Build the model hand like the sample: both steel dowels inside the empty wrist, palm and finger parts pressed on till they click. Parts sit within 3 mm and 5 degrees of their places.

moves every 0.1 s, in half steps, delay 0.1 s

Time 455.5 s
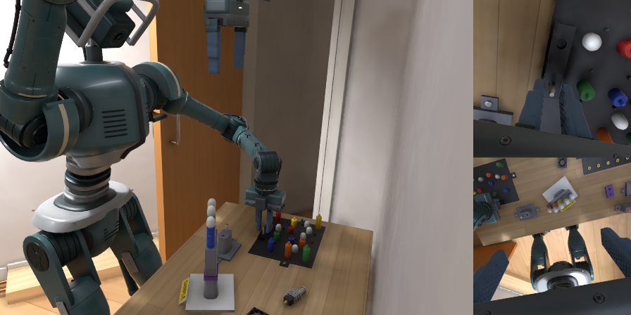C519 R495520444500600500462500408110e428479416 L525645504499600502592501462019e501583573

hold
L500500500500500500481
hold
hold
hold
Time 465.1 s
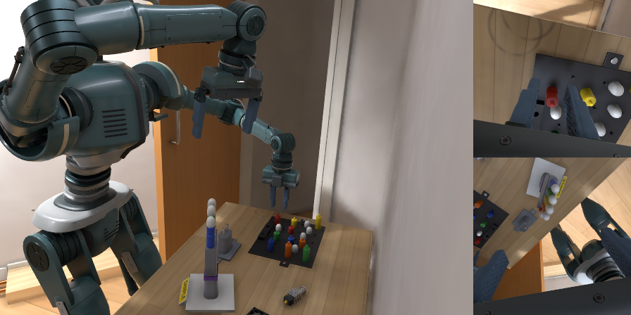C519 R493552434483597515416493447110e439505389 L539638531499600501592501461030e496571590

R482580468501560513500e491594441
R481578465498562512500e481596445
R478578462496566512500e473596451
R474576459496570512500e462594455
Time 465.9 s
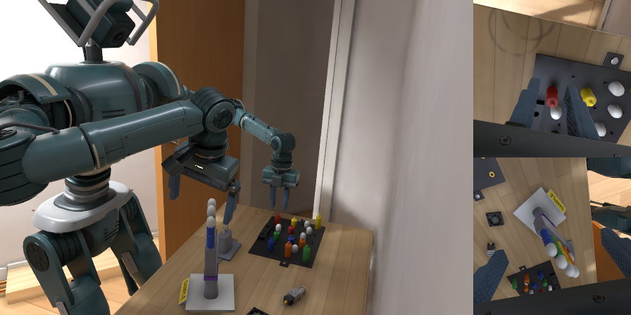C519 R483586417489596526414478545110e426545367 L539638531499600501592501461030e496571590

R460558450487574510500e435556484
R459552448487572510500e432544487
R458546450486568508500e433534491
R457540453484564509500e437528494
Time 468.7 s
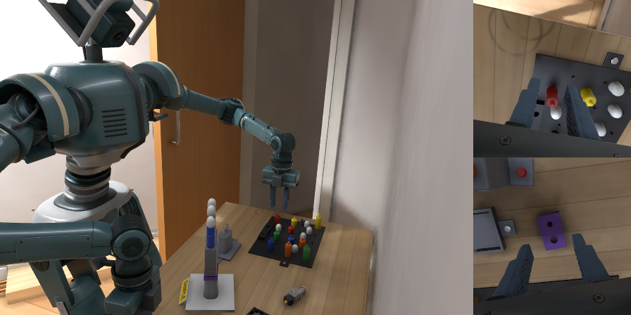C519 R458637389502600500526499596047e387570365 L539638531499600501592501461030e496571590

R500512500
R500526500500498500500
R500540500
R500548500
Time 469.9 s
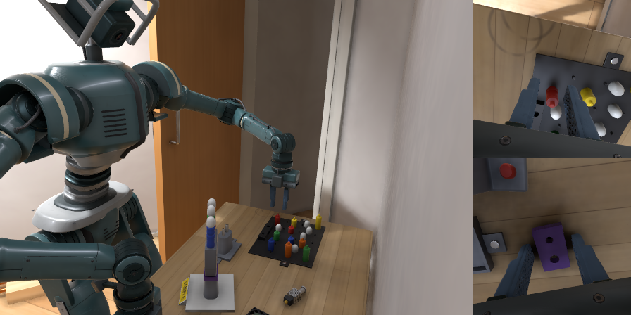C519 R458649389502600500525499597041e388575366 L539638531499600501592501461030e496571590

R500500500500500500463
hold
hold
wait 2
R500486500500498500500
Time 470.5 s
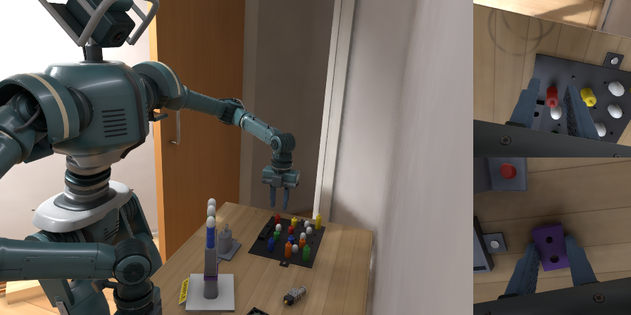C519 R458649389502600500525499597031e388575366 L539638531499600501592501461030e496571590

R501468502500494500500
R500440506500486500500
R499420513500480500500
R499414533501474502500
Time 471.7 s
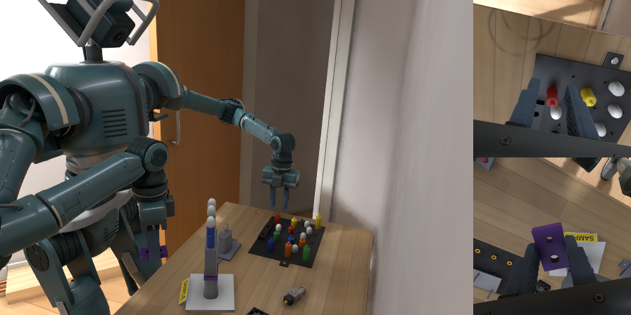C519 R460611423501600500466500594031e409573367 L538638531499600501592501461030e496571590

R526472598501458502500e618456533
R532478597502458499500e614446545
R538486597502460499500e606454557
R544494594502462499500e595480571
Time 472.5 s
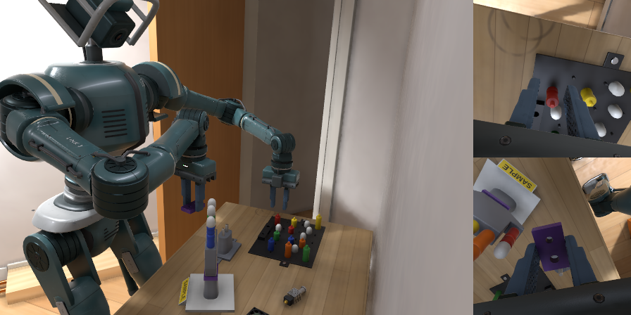C519 R477606465500600500418500558031e455561391 L538638531499600501592501461030e496571590

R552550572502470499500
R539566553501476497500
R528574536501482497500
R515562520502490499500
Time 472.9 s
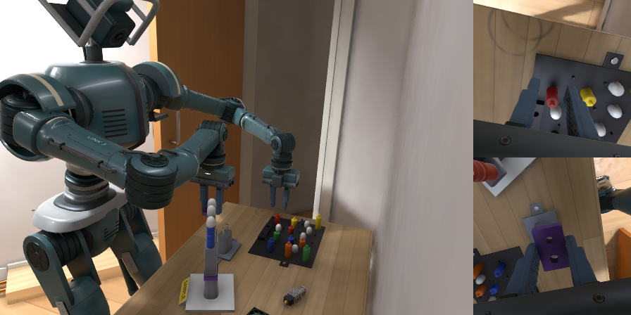C519 R487618480500600500408500540031e463565407 L539638531499600501592501461030e496570590

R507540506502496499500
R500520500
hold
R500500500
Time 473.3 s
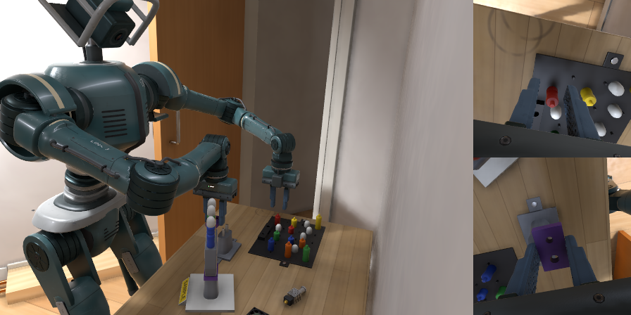C519 R488626481500600501407500536031e463569410 L539638531499600501592501461030e496570590

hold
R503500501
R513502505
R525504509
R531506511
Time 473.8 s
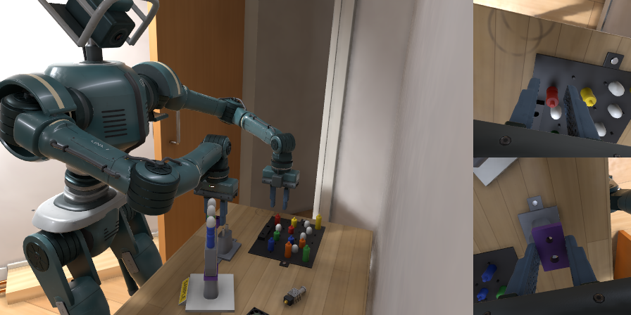C519 R489626482500600501407500536031e463569411 L539638531499600501592501461030e496570590

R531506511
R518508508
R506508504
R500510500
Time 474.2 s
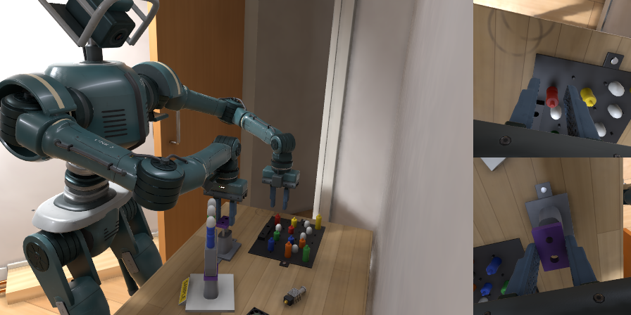C519 R495627484500600501407500536031e465569415 L539638531499600501592501461030e496570590

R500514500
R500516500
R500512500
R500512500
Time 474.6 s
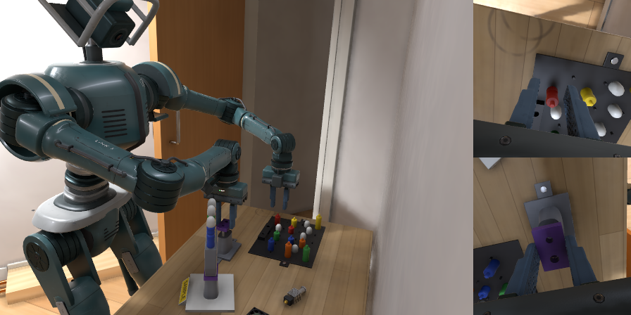C519 R495630484500600501407500537031e465570415 L539638531499600501592501461030e496570590

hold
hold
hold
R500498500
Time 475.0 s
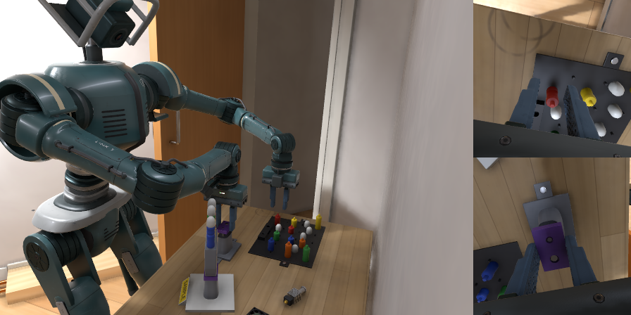C519 R495631484500600501407500537031e464571415 L539638531499600501592501461030e496570590

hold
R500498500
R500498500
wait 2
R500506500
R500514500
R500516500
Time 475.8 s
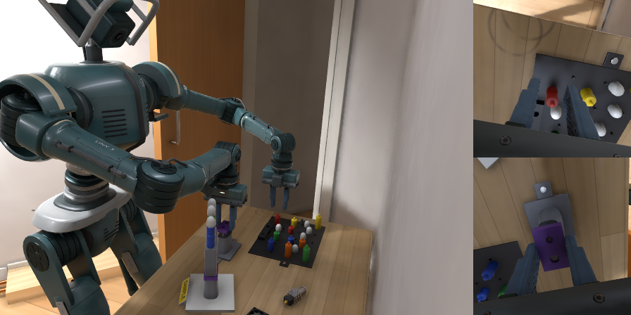C519 R495631484500600501407500537031e464571415 L539638531499600501592501461030e496570590

R500516500
R500512500
R500508500
R500504500
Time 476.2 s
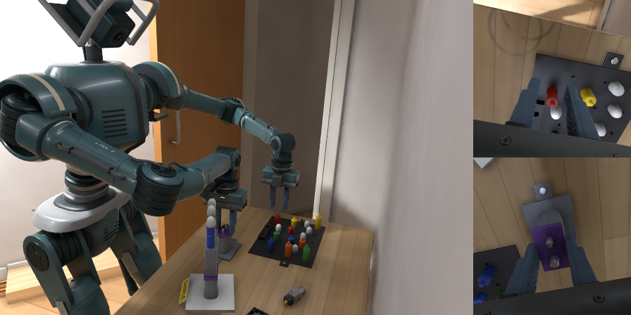C519 R495635484500600501407500536031e464573416 L539638531499600501592501461030e496570590

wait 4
R500502500
hold
hold
R500502500500500500510
hold
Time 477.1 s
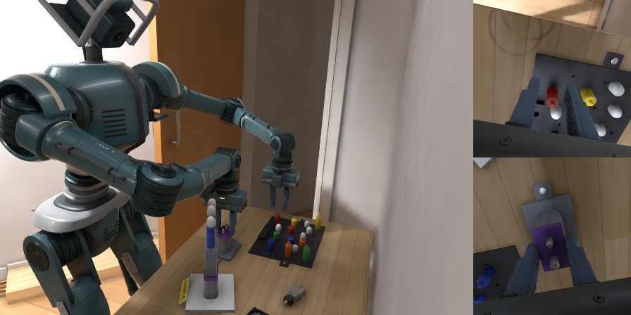C519 R495635484500600501407500536031e464573416 L539638531499600501592501461030e496570590

hold
hold
R500492500
R500478500
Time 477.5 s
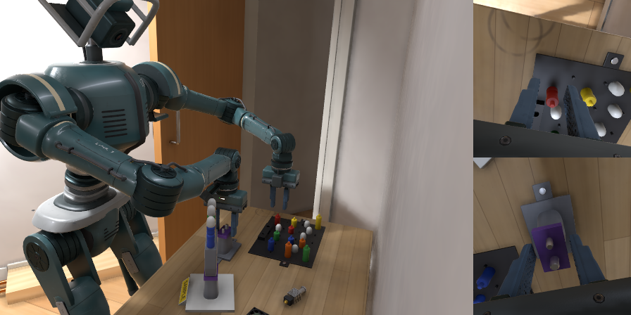C519 R495635484500600501407500536041e464573416 L539638531499600501592501461030e496570590

R500454500
R499430498498502501500
R495410493
R490402487500502500500
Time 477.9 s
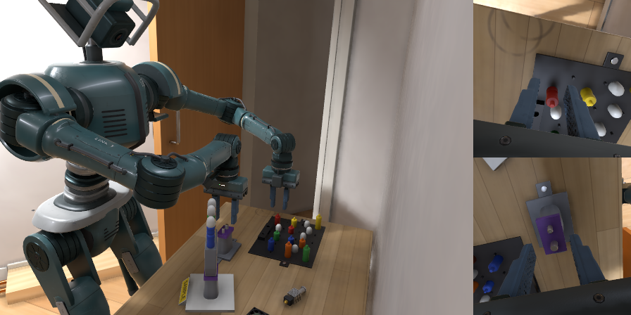C519 R495623484500600501407500537041e465568415 L539638531499600501592501461030e496570590

R486400476
R479404465501502502500
R473412455e489452457
R465422443498504501500e479440439
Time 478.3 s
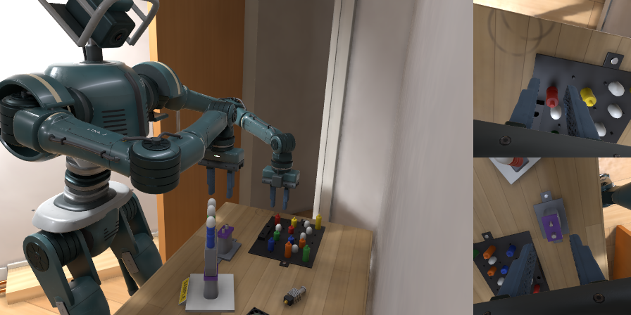C519 R491601478500600501408500539041e465558408 L539638531499600501592501461030e496570590

R458438431e467448431
R452452420500504500500e454450422 Le500500500
R447466416e443462420
R444480413499504503500e435484421
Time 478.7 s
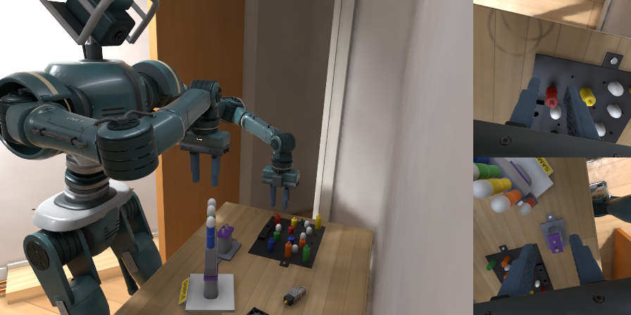C519 R481589462501600501409501541041e458546393 L538638531499600501592501461030e496570590

R445490410
R444502408501502502500
R445510410500504500500
R445514410498504501500
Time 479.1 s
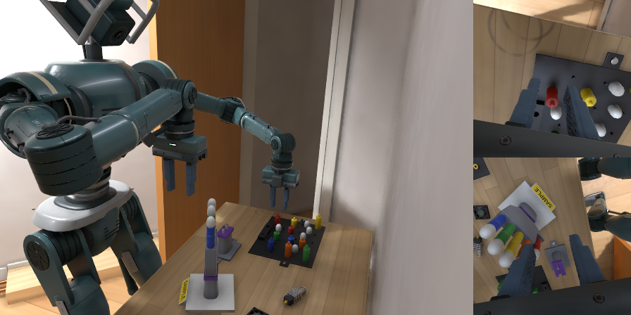C519 R469587442501600501410500543041e441545376 L539638531499600501592501461030e496570590

R444520413
R446526412498502501500
R447530414500504500500
R447534416500504500500
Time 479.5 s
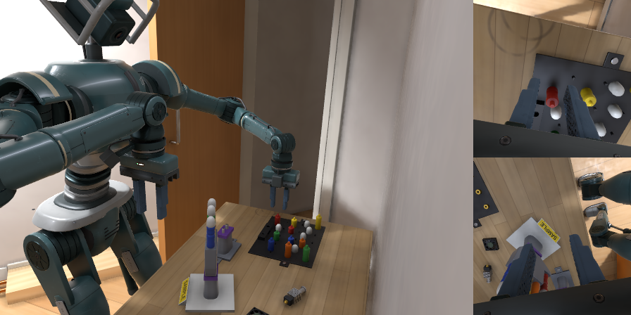C519 R457592422501600500411501545041e416548364 L539638531499600501592501461030e496570590

R449538415498504501500
R450542417
R451546419498502501500
R449548419500504500500
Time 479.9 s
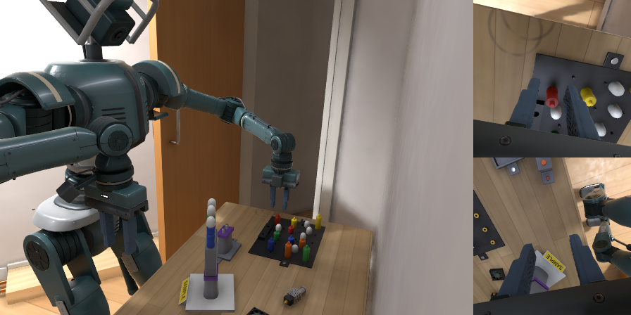C519 R446601404501600500412501547041e387549361 L539638531499600501592501461030e496570590

R452552420
R455556423498502501500e422488526
R458562431498502501500e443488524
R465564441e461490516
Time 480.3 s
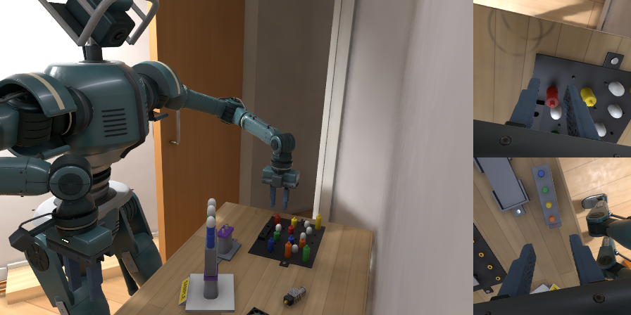C519 R435613387500600499413501549041e366545366 L538638531499600501592501461030e496570590

R473556457e480494508
R486542476
R494526490
hold
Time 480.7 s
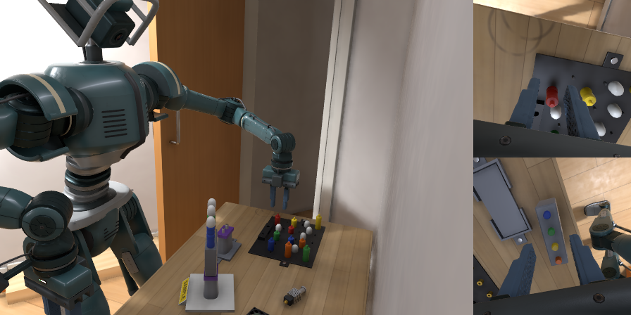C519 R430624379501600499413501549041e360544369 L539638531499600501592501461030e496570590

hold
R503498501
hold
R503506501
R502520504
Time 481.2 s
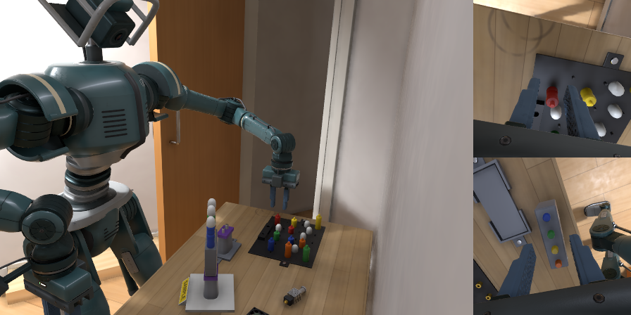C519 R430624379500600499413501549041e360544368 L539638531499600501592501461030e496570590

R502534504
R501548502502500499500
R500548500
R500536500
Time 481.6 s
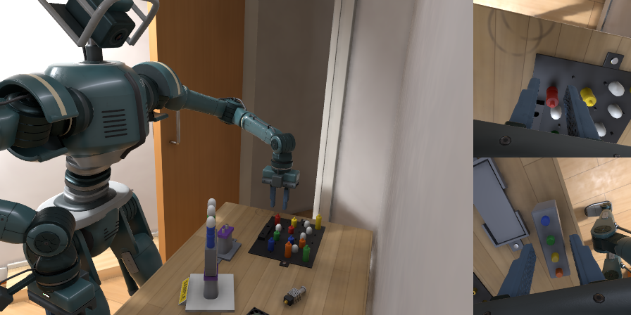C519 R431631380501600500413501549041e363546367 L539638531499600501592501461030e496570590

R500520500
hold
hold
R500498500500500500460
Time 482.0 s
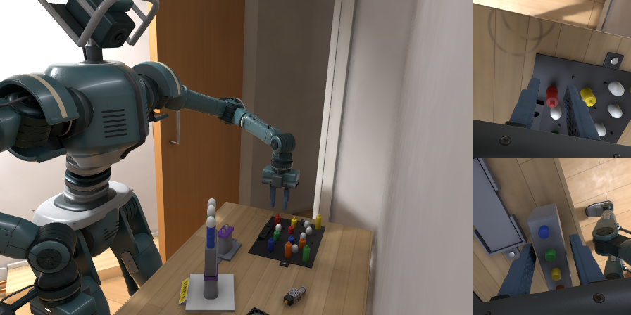C519 R431637380501600500413501549041e365547366 L539638531499600501592501461030e496570590

hold
R500500500
hold
hold
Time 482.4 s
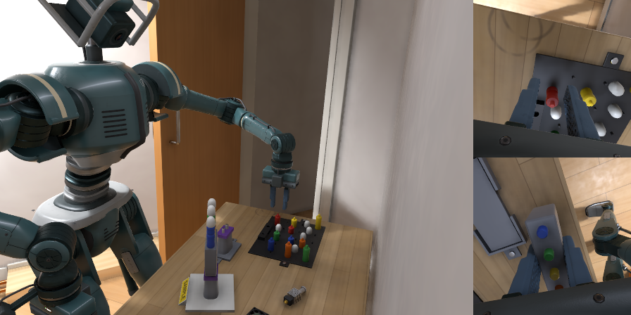C519 R431636380501600500413501549026e365547366 L539638531499600501592501461030e496570590

hold
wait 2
R503488503
R505470507
R508446514
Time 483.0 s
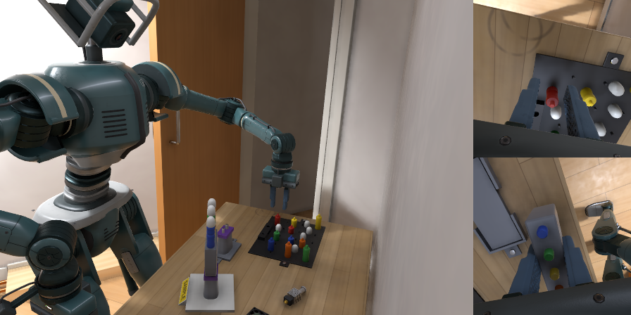C519 R431635380501600500413501549025e365547366 L539638531499600501592501461030e496570590

R512428523502498499500
R523424540
R532428556500496500500
R537438569
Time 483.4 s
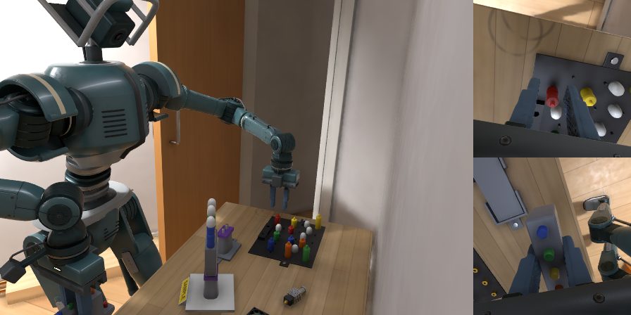C519 R435619387501600501412501548025e364545367 L538638531499600501592501461030e496570590

R541450576500498500500
R545460583500496500500
R548470584e609524481
R549476586501498502500e623520488
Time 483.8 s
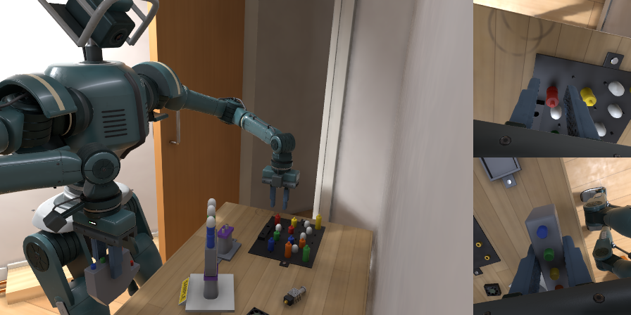C519 R444609404501600500411501546025e378550362 L539638531499600501592501461030e496570590

R547480587501496502500e627514497
R548486588500496500500e630518511
R548490588500496500500e628518522
R550494590e628514536
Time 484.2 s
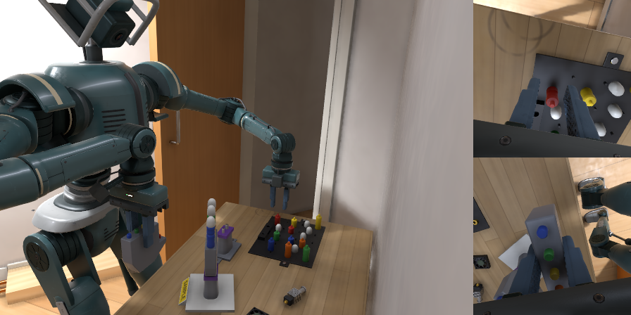C519 R455605423501600500410501543025e407554362 L539638531499600501592501461030e496570590

R550496590502496499500
R550498590
R549502590500496500500
R549504590500496500500
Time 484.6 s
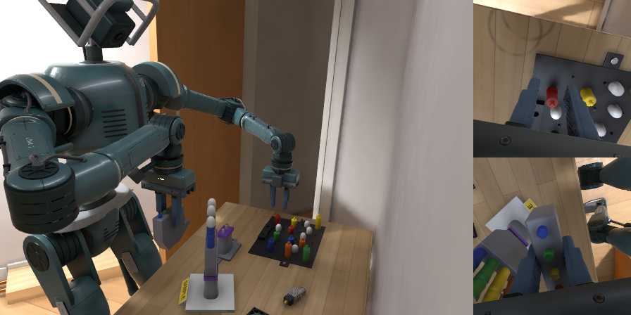C519 R466605443500600500409500541025e434557372 L539638531499600501592501461030e496570590

R550506590501496497500
R550508588501496497500
R550512588
R550514588500498500500
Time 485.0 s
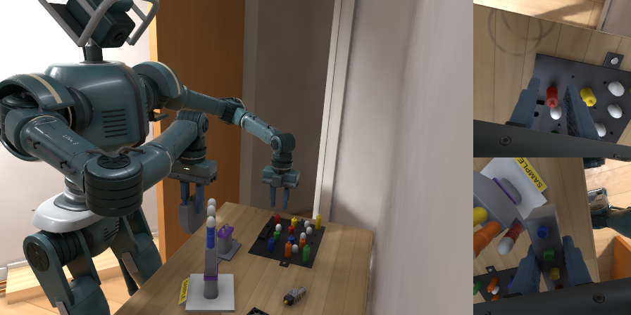C519 R477606463500600500408500539025e453559389 L539638531499600501592501461030e496570590

R549516586
R545520581502498499500
R539522573502496499500
R529522549
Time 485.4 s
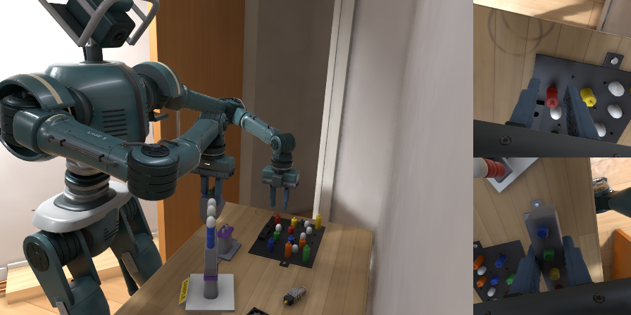C519 R487610481500600500407500538025e464561407 L539638531499600501592501461030e496570590

R518518527
R506510510
hold
hold
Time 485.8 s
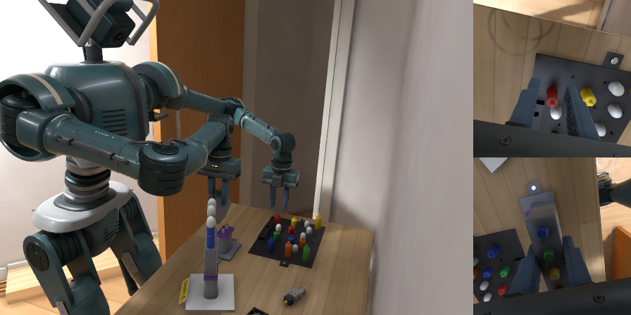C519 R490613487500600501407500537025e467562415 L539638531499600501592501461030e496570590

hold
R520504490
R536506483501500497500
R527508487
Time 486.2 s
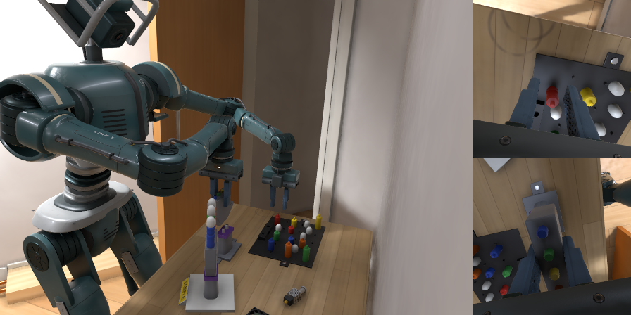C519 R493614485500600501407500537025e467562415 L539638531499600501592501461030e496570590

R509510496
R500512500
R500514500
R500516500
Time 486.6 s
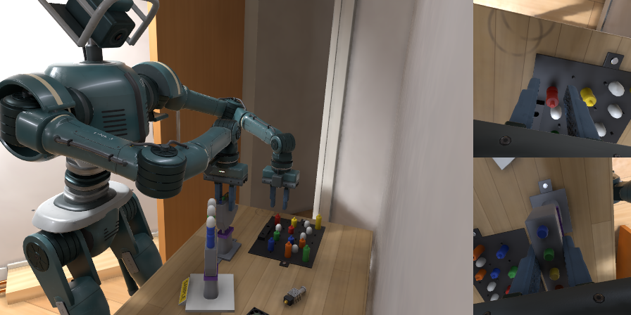C519 R495617484501600501407501537025e466563414 L539638531499600501592501461030e496570590

R500518500
R500520500
hold
hold
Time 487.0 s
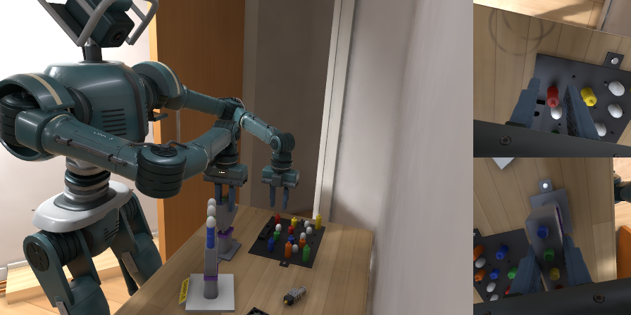C519 R495617484502600501407501537025e467563414 L538638531499600501592501461030e496570590

hold
R500506500
R500492500
R498482501
R498478501
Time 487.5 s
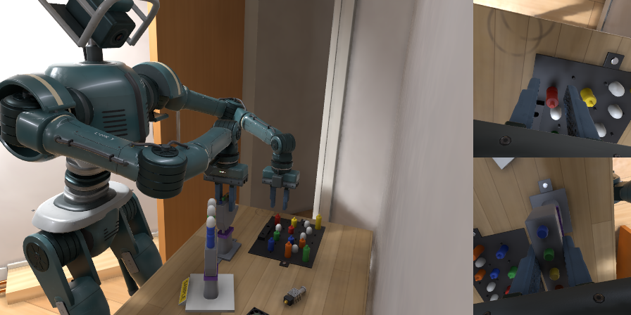C519 R495616484501600501407501537025e467563414 L539638531499600501592501461030e496570590

R500486500
R498492501
R482494508
R468498511
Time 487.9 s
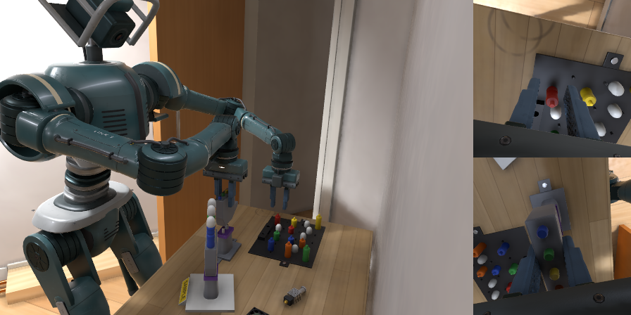C519 R494613485501600501407501537025e467561414 L539638531499600501592501461030e496570590

R475500508
hold
hold
hold
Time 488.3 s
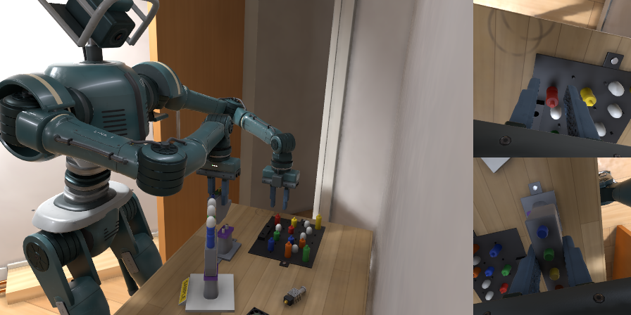C519 R490613486501600501407501537025e467562414 L539638531499600501592501461030e496570590

R519504494501500502500
R534510488
R527512491
R509512496
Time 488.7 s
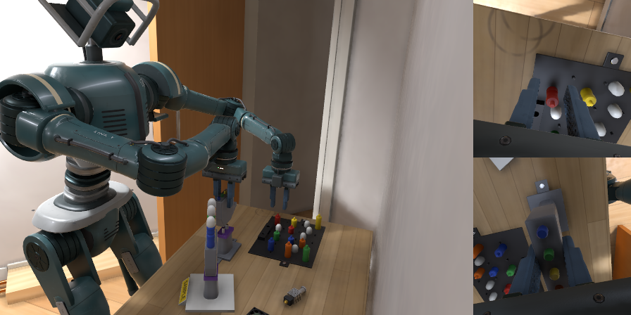C519 R495614485500600502407500537025e467562414 L539638531499600501592501461030e496570590

R500512500
R498514501
R500518500
R500518500
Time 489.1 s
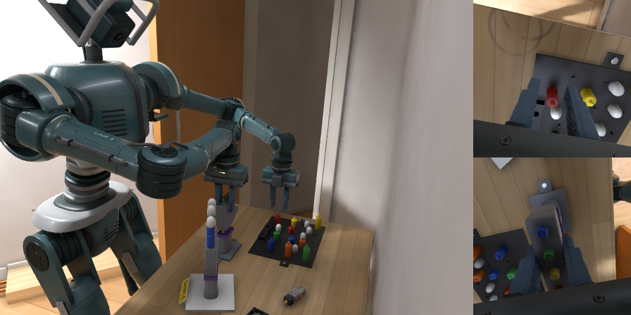C519 R495617485501600502407500537025e466563414 L539638531499600501592501461030e496570590

R500518500
hold
R498502501
hold
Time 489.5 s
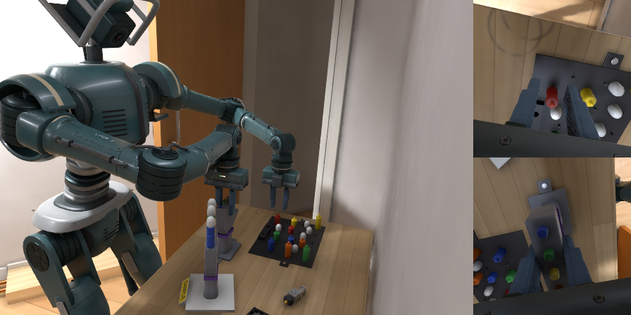C519 R495619484500600501407500537025e466564414 L539638531499600501592501461030e496570590

hold
hold
R497510499
R497520499
